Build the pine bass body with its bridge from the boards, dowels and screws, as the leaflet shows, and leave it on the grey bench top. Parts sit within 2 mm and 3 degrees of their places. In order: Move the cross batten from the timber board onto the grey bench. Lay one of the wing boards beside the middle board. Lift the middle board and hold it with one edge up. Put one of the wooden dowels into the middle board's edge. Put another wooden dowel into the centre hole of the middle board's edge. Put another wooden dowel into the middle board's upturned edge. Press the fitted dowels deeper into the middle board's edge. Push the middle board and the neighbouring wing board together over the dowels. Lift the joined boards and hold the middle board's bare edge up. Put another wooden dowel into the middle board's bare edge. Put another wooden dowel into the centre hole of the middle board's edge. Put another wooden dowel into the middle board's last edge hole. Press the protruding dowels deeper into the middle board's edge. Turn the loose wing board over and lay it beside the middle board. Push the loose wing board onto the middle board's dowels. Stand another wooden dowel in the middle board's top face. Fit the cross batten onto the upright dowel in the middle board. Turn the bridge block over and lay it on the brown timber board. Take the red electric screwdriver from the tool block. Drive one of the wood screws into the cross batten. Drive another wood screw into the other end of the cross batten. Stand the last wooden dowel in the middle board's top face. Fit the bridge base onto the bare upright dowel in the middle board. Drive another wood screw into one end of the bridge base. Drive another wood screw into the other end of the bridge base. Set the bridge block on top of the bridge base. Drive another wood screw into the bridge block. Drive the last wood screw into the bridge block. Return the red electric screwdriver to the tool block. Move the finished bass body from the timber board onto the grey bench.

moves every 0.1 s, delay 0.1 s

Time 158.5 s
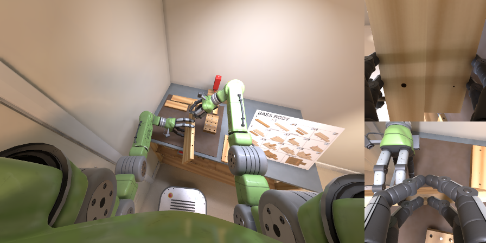C556 R514641360435576506510500600000t518494646i518507646m482510647r482490647e551601279 L507664345595531491469595503120t519569647i518433647m482433646r482568646e450622276

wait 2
R500499498
R500498498t500500499i500499499m500495498r500504498
R501497499t500495500i500504500m500500499r500499499
R501496499t500492500i500507500m500504499r500495499
R502493498t500493501m500504499r500495500
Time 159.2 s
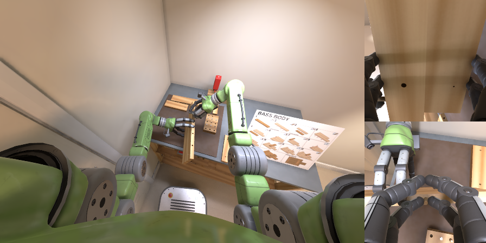C556 R514640360435576506510500600000t518492646i518508646m482511647r482490647e551601279 L507664345595531491469595503120t519569647i518433647m482433646r482568646e450622276

R504489498m500504500
R506482498m500502500
R508478498
R516486500499501498500 Li499554499m499561496r499438496
R525497503499503495500
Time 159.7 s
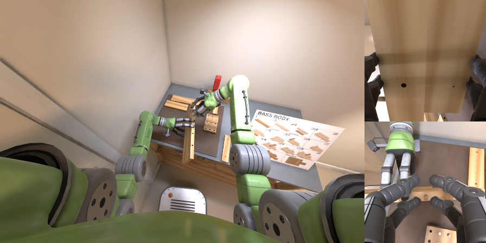C556 R516633360435575507510499600012t518486647i518514646m482515647r482485647e552598279 L507664345595531491469595503120t519569647i518433647m482433646r482568646e450622276

R536504506499504493500 L501499502
R544510507498505492500 L503499506i499553499m499561496r499439496
R544518510498506491500 L504498510t501465503i499553499m499561496r499439496
R538528511498506490500 L505498513500501500500i499553499m499561496r499439496
R526538511499505491500 L505498514i499553499m499560496r499439496
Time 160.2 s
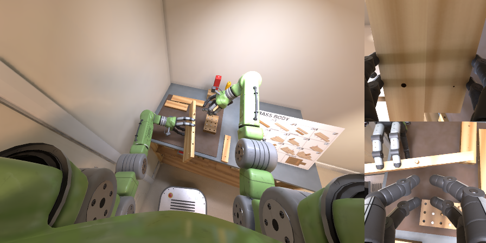C556 R536637364445583509517501598012t518486647i518514646m482515646r482485647e556596283 L508664348595531491469595503120t519569647i518433647m482433646r482568646e450622279

R515545511499504493500 L505499513t500464503i499553499m499560497r499439496
R510549511499504493500 L505499513499500501500
R508548510500504493500 L504498513
R506544509500504494500 L504498511
R505538508501503495500 L504499509500500500500
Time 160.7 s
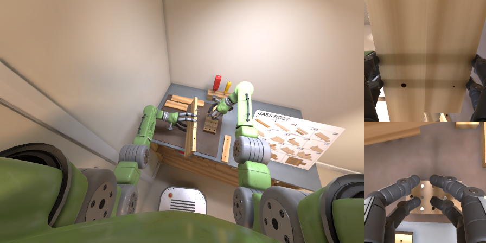C556 R546661370457590510525502597012t518486647i518514646m482515646r482485647e558604288 L511664356594532490468595503120t519569647i518432647m482433646r482568646e451620288

R504530506501503496500 L503498507
R503522504501502497500 L502498505
R501511502
hold
L499498499
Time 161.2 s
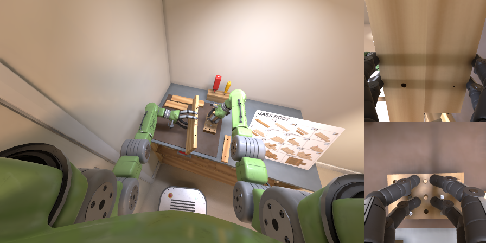C556 R548676374462592511529501596012t518486647i518514646m482515646r482485647e558609291 L513664359594532489468595503120t519569647i518433647m482433646r482568646e451619292

R499499498
Lt500465503i499553499m499561496r499438496
Li499553499m499561496r499438496
Li499553499m499561496r499438496
R500503498 Li499553499m499561496r499438496
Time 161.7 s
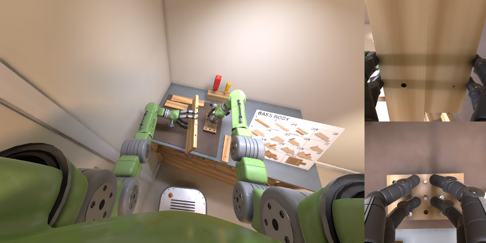C556 R548676374463592511529500596012t518486647i518514646m482515646r482485647e558609291 L513664360594532490468595503120t519569647i518433647m482433646r482568646e451619293

R499507498 Li499553499m499561496r499438496
R499510498 Li499553499m499561496r499438496
R499511499 Li499553499m499561496r499438496
R500510499500500499500 Li499553499m499561496r499438496
R500508499 Li499553500m499561497r499438496
